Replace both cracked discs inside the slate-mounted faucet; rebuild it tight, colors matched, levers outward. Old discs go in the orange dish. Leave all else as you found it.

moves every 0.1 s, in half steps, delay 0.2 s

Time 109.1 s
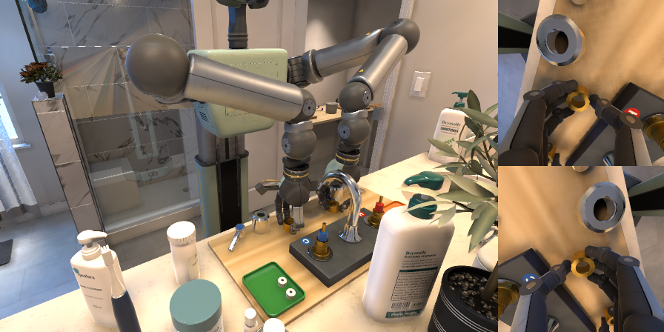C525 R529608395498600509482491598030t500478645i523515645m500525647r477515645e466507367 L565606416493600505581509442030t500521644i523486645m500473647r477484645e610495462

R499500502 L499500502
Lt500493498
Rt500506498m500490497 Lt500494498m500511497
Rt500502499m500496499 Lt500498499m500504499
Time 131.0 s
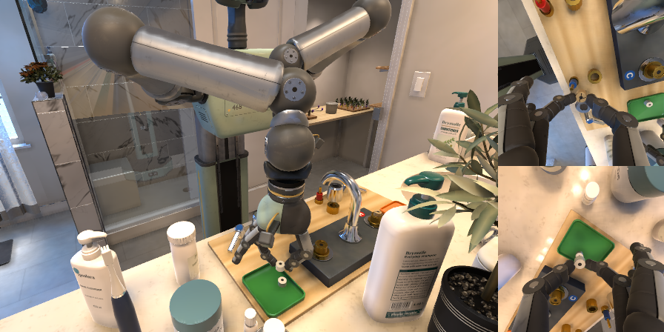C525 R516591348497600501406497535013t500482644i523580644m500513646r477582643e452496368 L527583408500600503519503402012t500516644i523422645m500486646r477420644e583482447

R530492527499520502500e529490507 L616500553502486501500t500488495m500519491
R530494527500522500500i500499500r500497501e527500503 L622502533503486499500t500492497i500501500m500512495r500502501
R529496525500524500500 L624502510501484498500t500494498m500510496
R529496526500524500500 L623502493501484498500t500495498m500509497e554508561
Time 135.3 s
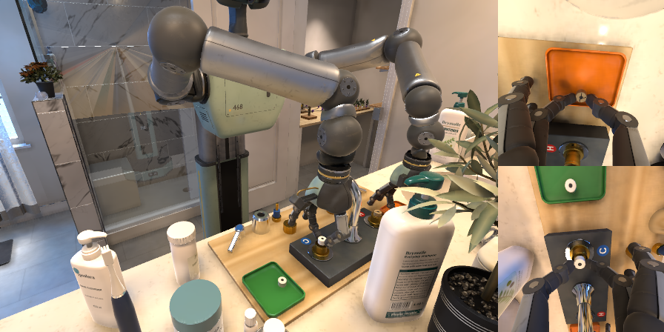C525 R542595368498600503446497584013t500482644i523577645m500513646r477578645e474496372 L609606407499600503554503416012t500516644i523422645m500486646r477421645e617500471

R497498501t500508497m500488496
hold
hold
hold
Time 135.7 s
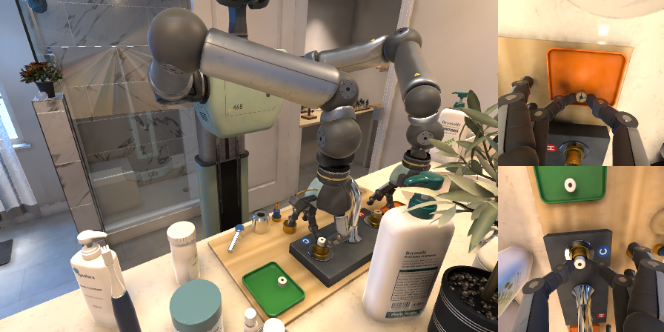C525 R542596367498600503446497584013t500482644i523577645m500513646r477578645e474496372 L609606407499600503554503416012t500516644i523422645m500486646r477421645e617500471

hold
hold
Rt500504499m500494498 Lt500497499m500504499
R498500503500502500500t500501500m500499500 Lt500499500m500501500e502512497
Rt500499500m500501500 L497498501500502500500t500501500m500499500
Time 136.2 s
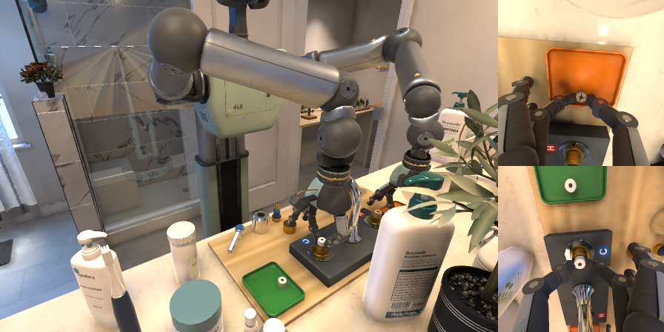C525 R542596367498600503446497584012t500483644i523577645m500513646r477578645e474496372 L609606407499600503554503416012t500516644i523422645m500486646r477421645e617500471

Lt500501500e504518498
R497498501500502500500t500499500m500501500 Lt500501500
Rt500498500i500502499m500501500r500502499 L499498502500502500500t500502500m500499500
R497494501t500494500i500503499m500506500r500503499 L499494502t500506500i500498499m500495500r500498499
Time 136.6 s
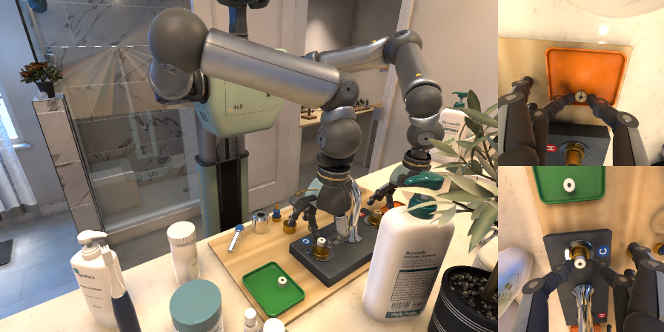C525 R542596368498600503447496585016t500481645i523577645m500515647r477578645e474497372 L609606407498600503553503415015t500517645i523422645m500484647r477421645e619502472

R499492502i500513493m500507500r500512493 Li500487493m500494500r500488493
Rt500496500i500517491r500516491 L496494502i500484491r500486492
Rt500499500i500516490r500516490 Li500485491r500486492
Ri500512491r500513491 Li500489492r500487491
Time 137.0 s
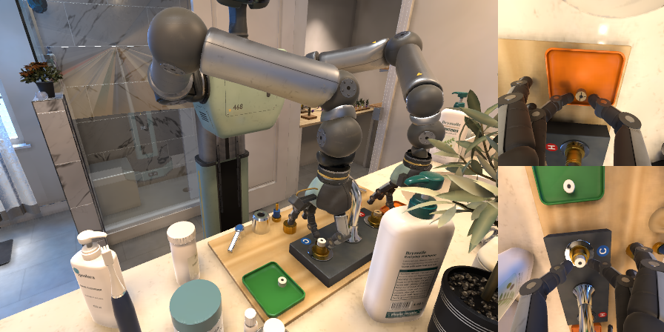C525 R542595368498600503448496585026t500476645i523585641m500520647r477585641e474496372 L609606407498600503552503415025t500522645i523414642m500480647r477415642e619502472

Ri500505496r500508493 Li500492494r500490492
R496494500r500505496 L499494502i500494495
R490474496i500504497 L499464502r500496497
R482454491i500504496r500502499 L497432501
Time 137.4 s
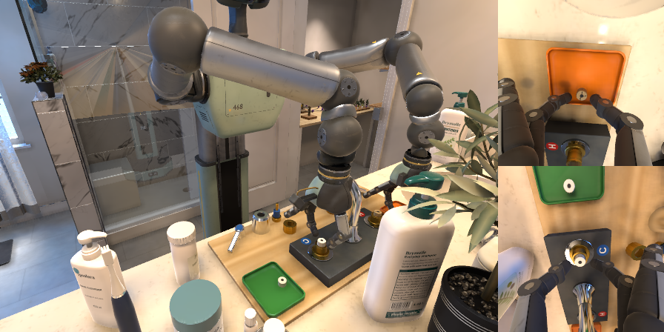C525 R542595368498600503448496585029t500476645i523598633m500522647r477600631e474496372 L609605407498600503552503415027t500523645i523400632m500478647r477400632e619502472

R460460477i500503497 L489422498
R438480460i500504497 L479428492i500499499r500499499
R422500443501498498500i500503498r500501499 L457452478501498498500
R417512437i500503497r500502498 L438474463
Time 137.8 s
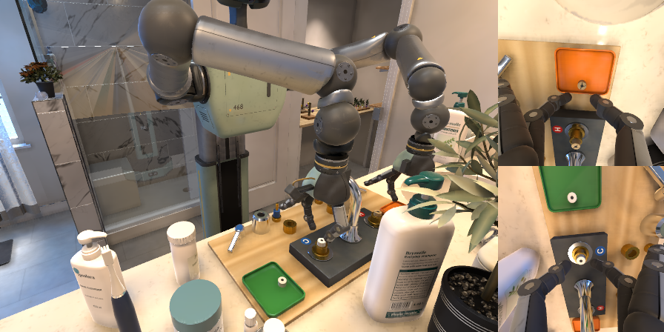C525 R536588364498600503448497585029t500476645i523599632m500522647r477601630e465492371 L608592407498600503552503415027t500523645i523398630m500478647r477399631e617494474

R429528448500498500500i500501499 L422492455e460494444
R449540465 L416498453500498500500e455498440
R474546486i500502498 L432498466i500498498
R490544496e506520494 L453498477
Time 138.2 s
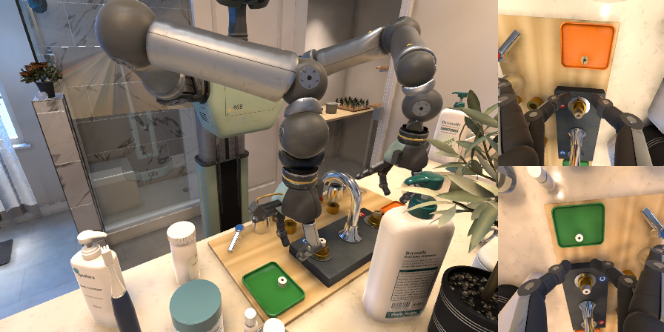C525 R520592352498600503446496584029t500476645i523601631m500522647r477601631e453495368 L594587398499600503553503415027t500523645i523399630m500478647r477399630e609492463

R501526503 L478498490
L494500501
Ri500503497
hold
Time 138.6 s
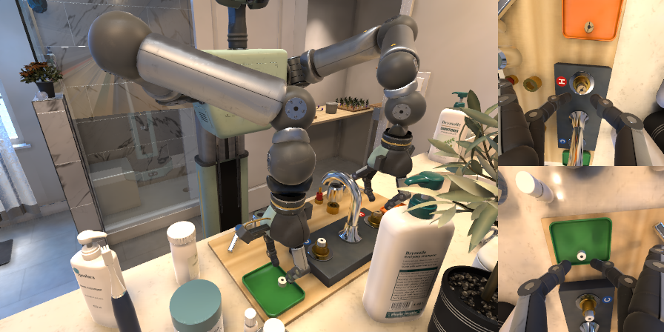C525 R518600350498600503446496584029t500476645i523601631m500522647r477601631e454498367 L585587393499600503554503416027t500523645i523399631m500478647r477399630e606493459

R499498502 L499498502
hold
R501510503 L499510502
R501532506 L499530502
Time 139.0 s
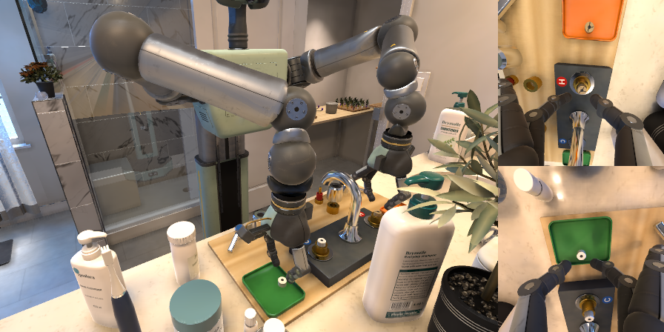C525 R518600350498600503446496584029t500476645i523601631m500522647r477601631e454498367 L585587394499600503554503416027t500523645i523399631m500478647r477399630e606493459

R500540507 L500538500
R500532504 L500532500499500502500
R501516503 L499516502
L500506504
